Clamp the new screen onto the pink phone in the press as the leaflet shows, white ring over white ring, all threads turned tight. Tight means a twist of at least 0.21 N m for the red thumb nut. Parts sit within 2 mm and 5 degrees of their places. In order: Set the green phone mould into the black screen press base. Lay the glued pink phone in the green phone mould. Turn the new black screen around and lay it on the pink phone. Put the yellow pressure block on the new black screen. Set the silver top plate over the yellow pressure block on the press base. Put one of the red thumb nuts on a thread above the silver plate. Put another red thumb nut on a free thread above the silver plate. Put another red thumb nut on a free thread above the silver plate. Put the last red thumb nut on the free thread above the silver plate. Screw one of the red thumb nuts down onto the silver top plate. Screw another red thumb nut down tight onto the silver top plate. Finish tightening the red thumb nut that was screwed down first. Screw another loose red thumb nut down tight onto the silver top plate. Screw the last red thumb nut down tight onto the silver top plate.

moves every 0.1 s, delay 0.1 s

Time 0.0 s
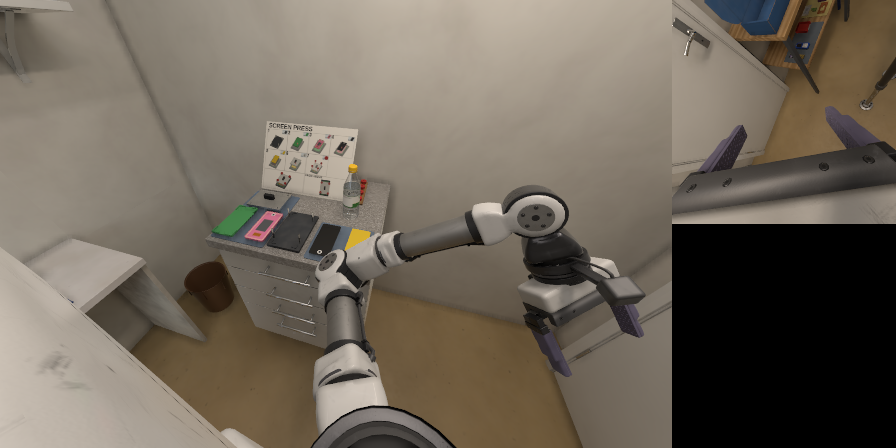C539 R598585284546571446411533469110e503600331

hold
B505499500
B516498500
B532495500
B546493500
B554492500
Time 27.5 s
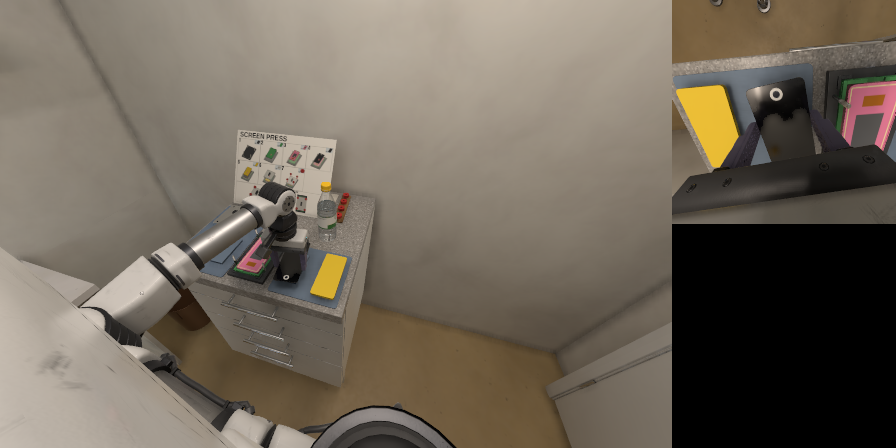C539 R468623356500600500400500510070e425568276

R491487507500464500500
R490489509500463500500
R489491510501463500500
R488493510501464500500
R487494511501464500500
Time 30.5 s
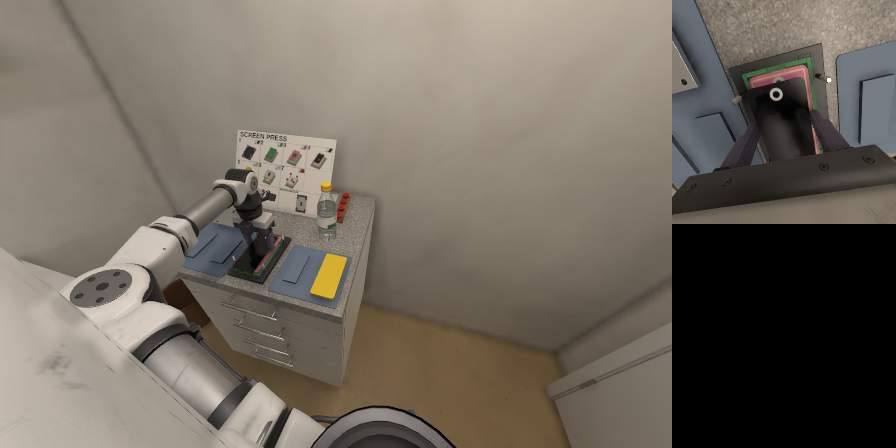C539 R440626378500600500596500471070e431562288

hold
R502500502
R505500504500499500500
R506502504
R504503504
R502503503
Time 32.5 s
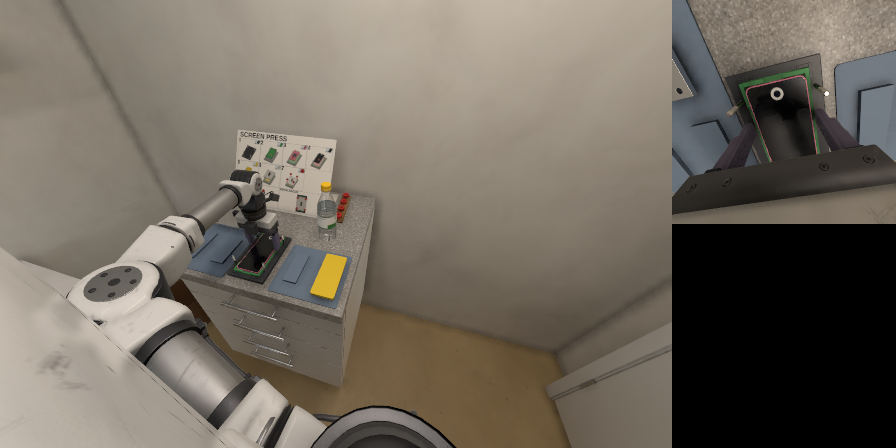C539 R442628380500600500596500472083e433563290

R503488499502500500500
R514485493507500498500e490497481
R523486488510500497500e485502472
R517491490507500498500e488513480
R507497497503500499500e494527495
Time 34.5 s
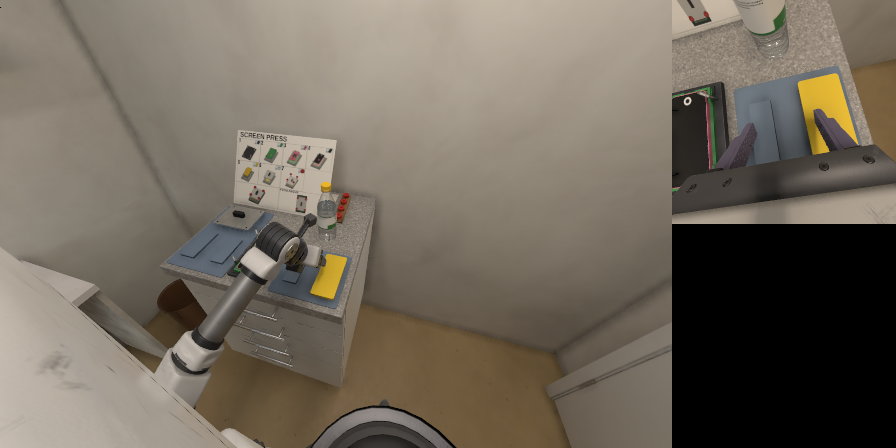C539 R484621358515582556596500473080e429614261

R533498482513501496500e517533482
R522498488509500497500e516528489
R512499494505500498500e512518495
R505500498e506508498
R502500499e503503500
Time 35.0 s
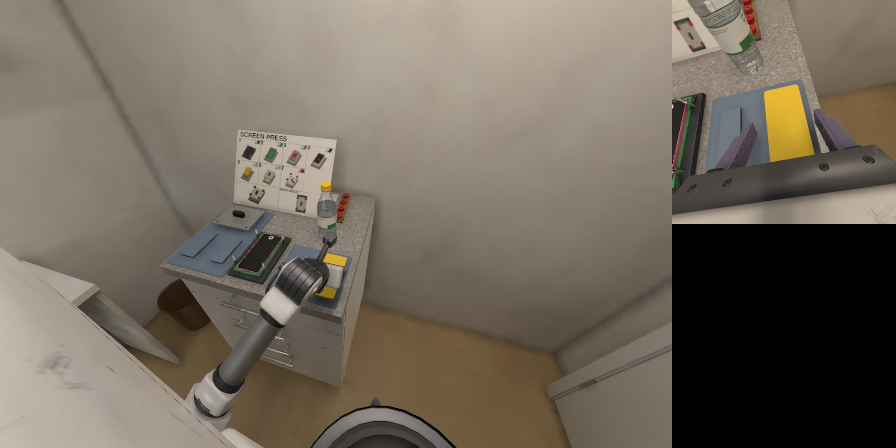C539 R497620352520569569596500473080e437629253

Re501501500
hold
hold
Re503505501
Re512515504
Re519523506
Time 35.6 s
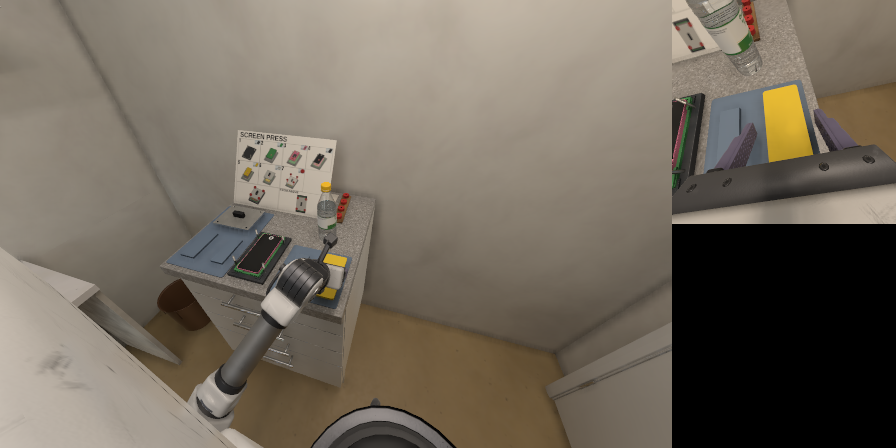C539 R497620351520569569596500472080e438630253

Re522524507
Re523523507
Re524521507
R500504502
R501508505
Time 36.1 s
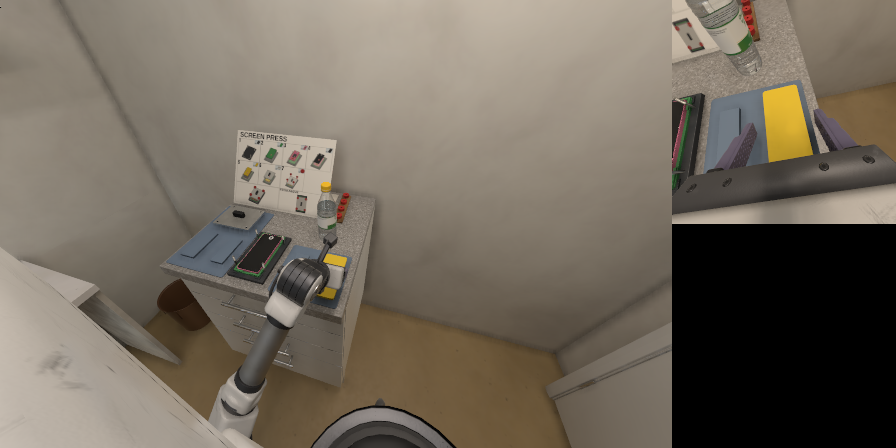C539 R497621351520569569596500472080e451643257

R500513507
R501517508e512512494
R501516506e515514494
R501512504e516513496
R500507502e511508498
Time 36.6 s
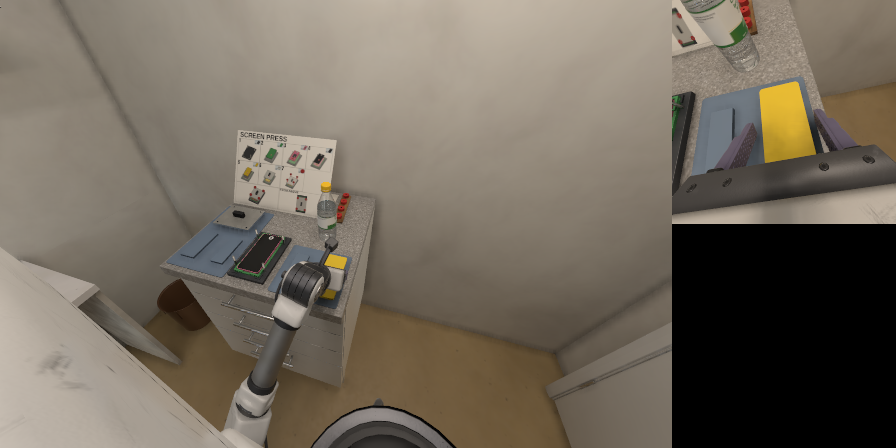C539 R497627355520570569596500472080e455647255

hold
hold
R500499500500500500494
hold
hold
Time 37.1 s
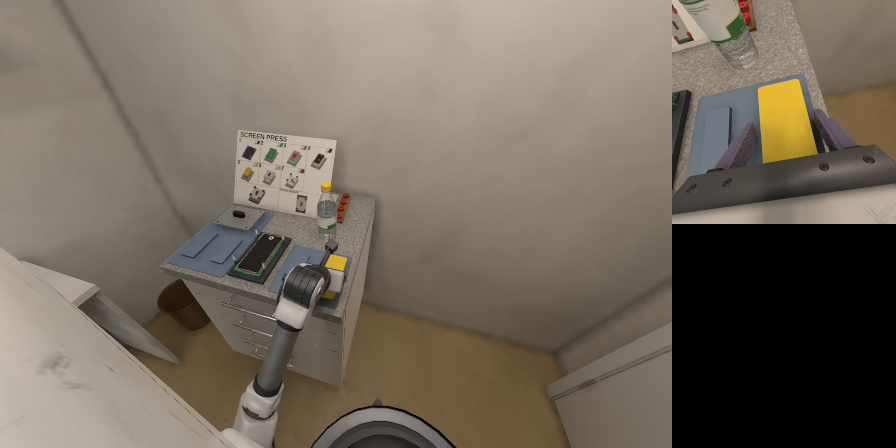C539 R497629355520570569596500472080e458650254

hold
R500500500500500500494
hold
R500500500500500500494
hold
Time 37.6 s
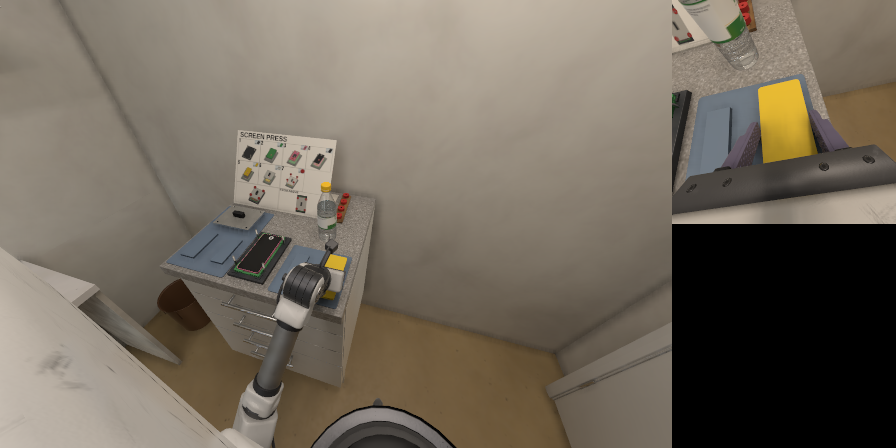C539 R497629355520570569596500472068e458649254

R500500500500500500494
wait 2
R500494500
R499486500
R494479501
R486476504
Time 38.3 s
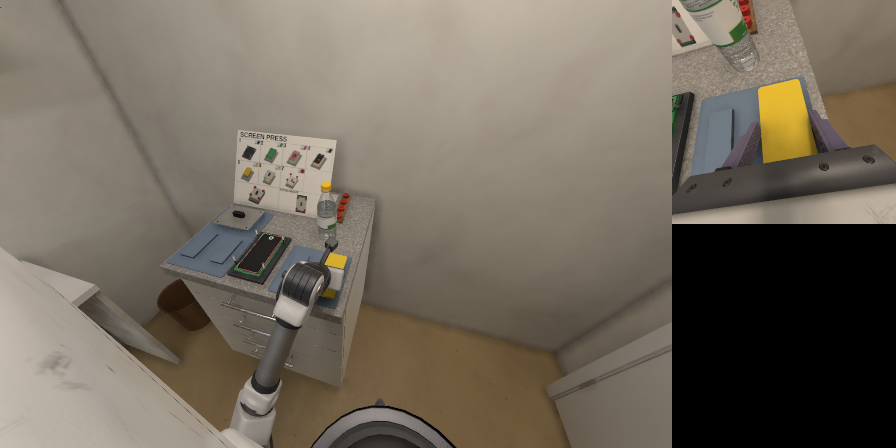C539 R497626355520570569596500472067e456648256

R471478508
R458482512
R452487514
R450490515
R450493515
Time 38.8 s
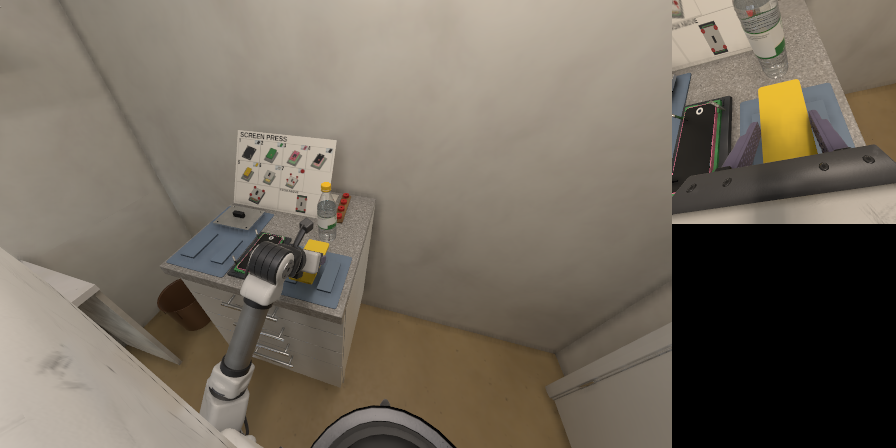C539 R478616361520570569596499472067e444637259

R449495514
R449497514
R450499514
R452503514
R456508513
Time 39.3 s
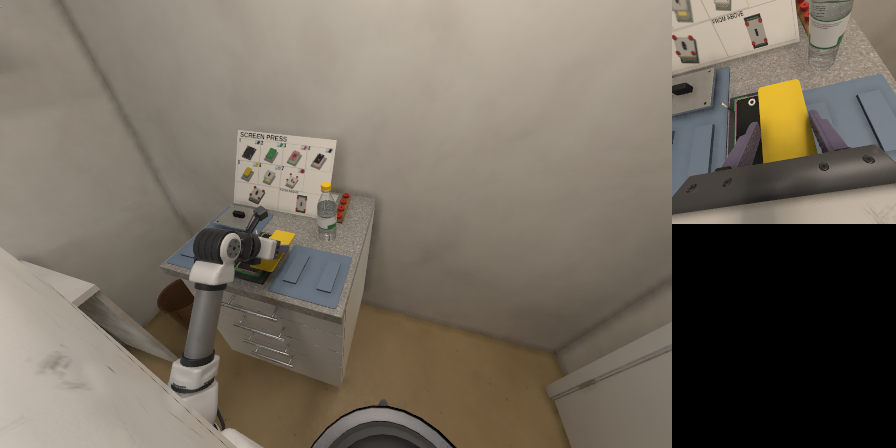C539 R454614367521570569596499472067e439631258

R469515509
R484520505
R495519502
R499513500500500501500
R500507499
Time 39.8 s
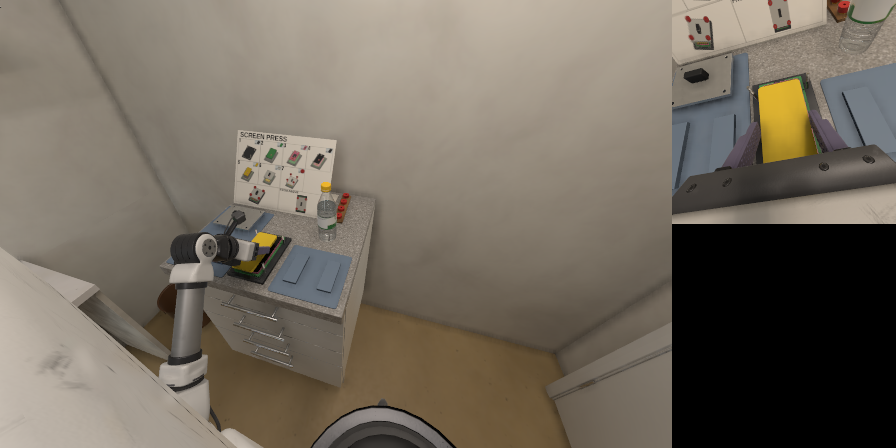C539 R440622372520569569596500472067e439631257

R500503500
R500501500
hold
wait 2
R501500504
R503501508
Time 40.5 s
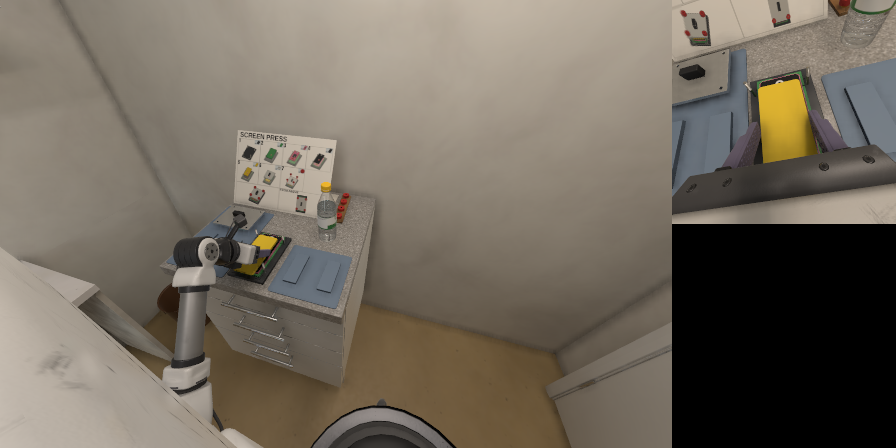C539 R440624371520570569596500472067e440632257

R504502511
R504503511
R503504507
R501505502
hold
